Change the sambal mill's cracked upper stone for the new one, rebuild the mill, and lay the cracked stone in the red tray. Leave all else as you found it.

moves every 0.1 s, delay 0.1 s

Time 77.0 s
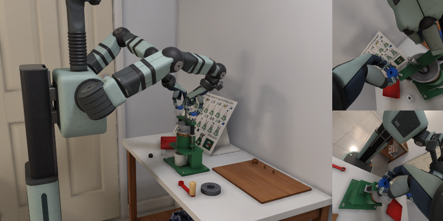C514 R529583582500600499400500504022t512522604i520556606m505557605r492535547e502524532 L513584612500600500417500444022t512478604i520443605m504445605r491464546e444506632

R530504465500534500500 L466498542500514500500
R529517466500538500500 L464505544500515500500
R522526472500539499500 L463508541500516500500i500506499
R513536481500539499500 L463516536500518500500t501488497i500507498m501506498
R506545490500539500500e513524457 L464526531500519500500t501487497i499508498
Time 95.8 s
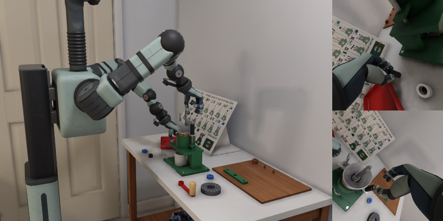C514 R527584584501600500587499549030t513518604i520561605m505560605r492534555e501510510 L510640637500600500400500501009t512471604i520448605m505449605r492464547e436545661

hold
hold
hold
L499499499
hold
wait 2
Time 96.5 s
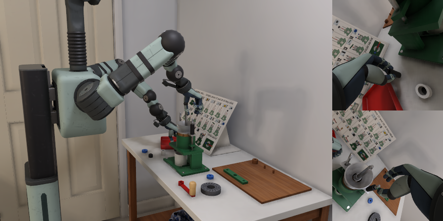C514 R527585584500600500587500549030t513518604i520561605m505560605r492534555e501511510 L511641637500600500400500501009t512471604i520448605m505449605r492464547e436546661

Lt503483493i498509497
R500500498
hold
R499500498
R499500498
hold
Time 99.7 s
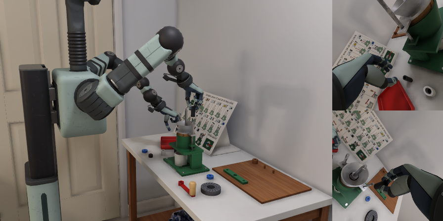C514 R528577580500600500587500549010t513527604i520550605m505550605r492534549e499507504 L506617635513599498401513503025t513480604i520442605m505442605r492466555e421536666

R504519451500498500500e508516454 L480457484499503481500t500499500i500501500e451513509
R504529455500498500500e507520459 L485463480499504482500t501493498i499503499m500504499r500500499e462516505
R502539466e510524472 L491472475499504482500t500500501i500499500m500500501r500500501
R501547479500498500500r500501499 L496480471498504481500t500502501
R500552491 L503489465498504481500r500500501
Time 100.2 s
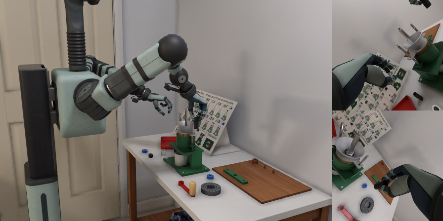C514 R529587558500600500585500552010t513527604i520550605m505550605r492535548e503515483 L498596626546589494412546508015t513474603i519446605m505446604r492466555e398543671

R499553497500498500500 L508497461498504481500m500499500
R499553499 L513504457499503482500
R500552499500499500500e515533507 L515508457499503483500
R499551499500498500500e514536506 L514509463499502486500
R498550499 L510507473499501489500
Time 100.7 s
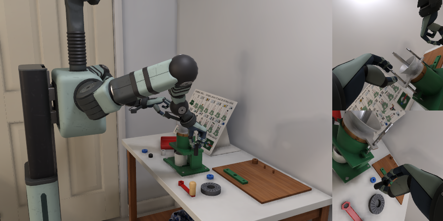C514 R530615556500600500584501555010t513527604i520550605m505550605r492536547e511530484 L504594606571569488431572511022t513478605i520443605m505444605r492466556e416557670

R498544499501499500500 L504504484
R498537499
R499529499
R499523500
R499513500
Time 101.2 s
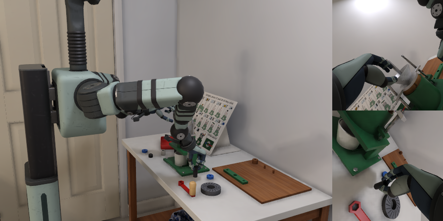C514 R529638555499600500583501556010t513527604i520550605m505550605r492536547e515545487 L507595599577562486439578511022t513478605i520443605m505444605r492466556e426567666

R499505500
hold
hold
hold
hold
L499499499500500499500
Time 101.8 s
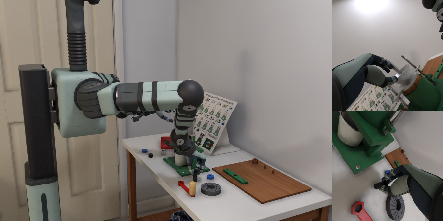C514 R530641555499600500583500556010t513527604i520550605m505550605r492536547e515547488 L507595599577562486439578511022t513478605i520443605m505444605r492466556e426567666

hold
L499500499
Rt500516494m500493497
hold
hold
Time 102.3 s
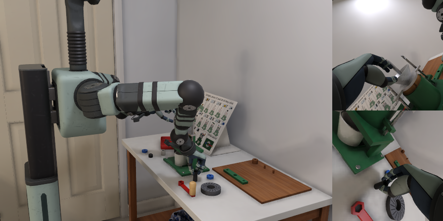C514 R530641555499600500583500556010t512527604i520550605m505550605r492536547e515547488 L507595599578562486439579511022t513478605i520443605m505444605r492466556e426567666

hold
R499499500
hold
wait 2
R499501499501500499500 L500506498500501500500
R499503499502500498500 L502513498
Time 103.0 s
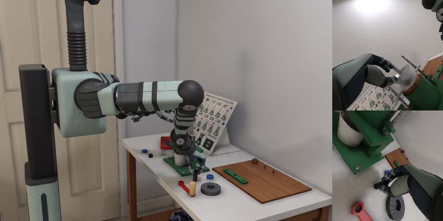C514 R530641556499600500583500556010t512527604i520550605m505550605r492536547e515547488 L507595599578562486439579511022t513478605i520443605m505444605r492466556e426567666

R498504498502500498500 L505516498
R499502498502500498500t501512496i499493497m500494497 L507514498t500497500i500501500m500502500
R499501499502500499500t500504499i500498499m500498499 L508511498t500494500i500504500m500505500
Rt500499500i500501500m500501500 L508508498t500494500m500505500
Lt500494500i500505500m500505500
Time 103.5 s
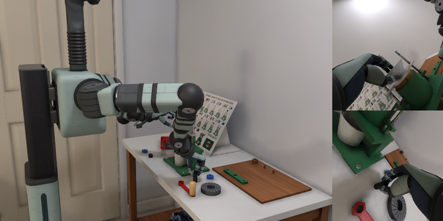C514 R529642555502600504583496556011t512527604i520550605m505551605r492536547e515549486 L510603598577562485439579511015t513474605i520445605m505447605r492466556e429570664

Ri500501500m500501500 L501501499500501500500t500495500i500505500m500505500
Rt500499500i500501500m500501500 L499500500500500500500t500495500i500505500m500505500
Rt500497500i500503500m500503500 L499500500499499500500t500495500i500505500m500506500
Rt500493500i500508500m500509500r500499502 L499499499500500500500t500494500i500505500m500506500
Rt501492500i500508500r500499504 L499500499501501500500i500505500m500501500
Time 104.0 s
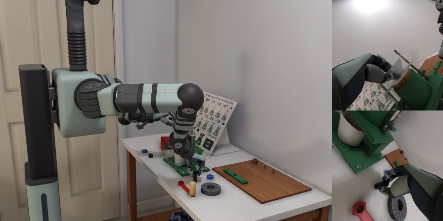C514 R529643555502600504583496556017t512524604i520553605m505554605r492536547e515549485 L511604598577562485439579511001t513467605i520452606m506454606r492466556e431571663

Rt501495501r500498505 L498500500t500495498i499502499m499503498r500500499
Rr500499505 L499500500500500500500t501488494i498505497m499506496r500500498
Rr500500504 Lt502482491i498509495m499510494r500500497
Rr500500503 Li498509496
Lr500500498
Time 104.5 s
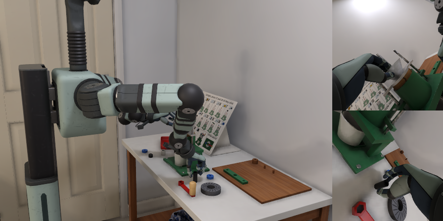C514 R529643555502600504583496556031t513517605i520560605m505561606r492534554e515550485 L511604598577562485439578512000t513465604i520454605m505455605r492466554e430571663

Lr500500498
Lr500500498
Lt502484493r500500498
hold
L498498500r500500498
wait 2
R499488500 Lt502479490i498511496m499511494r500499499
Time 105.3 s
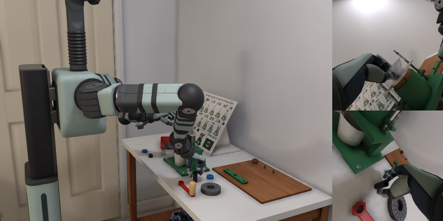C514 R529643555502600504583496556031t513517605i520560605m505561606r492534555e515549485 L511604598577562485439578512000t513464604i519454605m505455605r492466549e430570663

R499476499t500499500i500501500m500501500 Lt505466478i497518491m498518488
R501464496t500496500i500505500m500504500e495480489 Lt507459468i496523487m498523484
R504460492500498501500t500492500i500508500m500508500e492479481 Lt507459467r500499499
R508469488501493504500t500490500i500510500m500510500 Lt507460468i496523486
R511483485504488507500t500489500i500511500m500511500 Lm498523483
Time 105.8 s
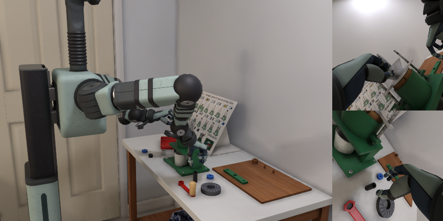C514 R531628553501600504581497558042t513512605i520566605m505567606r492534555e513542480 L511604598577562485439579512000t513462603i519454605m505455605r492465548e430571663

R514493481505486508500t500489500i500511500m500511500 L499496499r499499499
R516497479505485508500t500488500i500511500m500511500 L498492499
R516499478505485508500t500488499i500509500m500511499 L498488500
R515501478505485508500t500489498i500510498m500511499 L498485500
R513504481506485508500i500507499 L497477500e494488505
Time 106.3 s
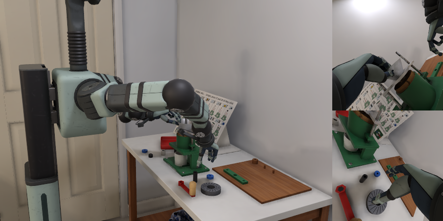C514 R538626543484598511564502577077t512494605i520584605m505584605r492534555e506543463 L512600598577562485439578512000t513463603i519454605m505455605r491463547e430569664

R510509484505485509500m500504500 L497467500
R508513488505485509500 L498456501
R506516492505485509500 L498448501
R503519494505486508500 L496445503
R502521497505487507500 L493450508
